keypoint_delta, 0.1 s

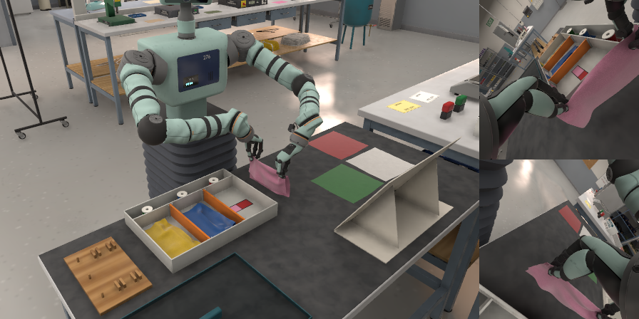R 50 737 1301, 0 100 -1, 77 0 64, 0, tips 13 30 105, 16 41 105, 4 41 105. L 147 737 1180, 0 100 0, 77 0 64, 0, tips 14 -37 104, 21 -45 106, 3 -44 104. Base. Camera 856, 0 50 87, 100 0 0

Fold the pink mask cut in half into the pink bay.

R500500500t503522491i500487494m500493496 L500500499t501483492i495515493m500502499 B500500500
